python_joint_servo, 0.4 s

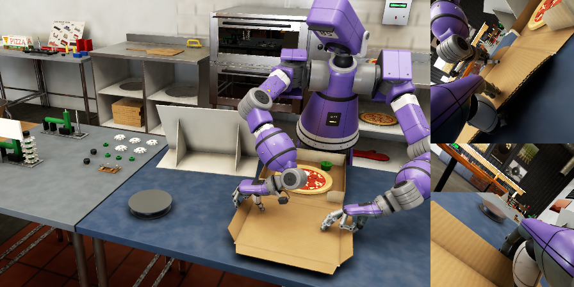R joints 109 25 -125 73 68 -105 151, 514 -322 849, -9 -36 -93, -13 -92 37, 52, tips -26 -21 105, 21 45 118, 5 46 116, -10 40 66. L joints 71 23 -50 65 95 -62 -92, 566 18 829, 26 -29 -92, 21 95 -23, 47, tips 19 -52 118, 22 -112 122, 4 -115 124, -10 -40 66. Torso joints 443. Base. Camera 1591 -199 1570, -90 -17 -41, -20 98 1
right.servo_j([1.905, 0.437, -2.182, 1.269, 1.193, -1.831, 2.637])
right.gripper.move(0.052)
right.move_thumb(-0.026, -0.021, 0.105)
right.move_index(0.021, 0.045, 0.118)
right.move_middle(0.005, 0.046, 0.116)
right.move_ring(-0.010, 0.040, 0.066)
left.servo_j([1.243, 0.393, -0.876, 1.138, 1.660, -1.077, -1.600])
left.gripper.move(0.047)
left.move_thumb(0.019, -0.052, 0.118)
left.move_index(0.022, -0.112, 0.122)
left.move_middle(0.004, -0.115, 0.124)
left.move_ring(-0.010, -0.040, 0.066)
torso.move(0.443)
base.move(0.000, 0.000, 0.000)

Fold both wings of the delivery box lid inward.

right.servo_j([1.939, 0.534, -2.075, 1.382, 1.235, -1.730, 2.635])
right.gripper.move(0.038)
right.move_thumb(-0.013, -0.025, 0.110)
right.move_index(0.019, 0.037, 0.116)
right.move_middle(0.005, 0.035, 0.112)
right.move_ring(-0.010, 0.041, 0.065)
left.servo_j([1.244, 0.385, -0.878, 1.132, 1.658, -1.074, -1.600])
left.gripper.move(0.035)
left.move_thumb(0.019, -0.055, 0.116)
left.move_index(0.022, -0.114, 0.121)
left.move_middle(0.004, -0.116, 0.124)
left.move_ring(-0.009, -0.040, 0.066)
base.move(0.000, 0.000, -0.001)
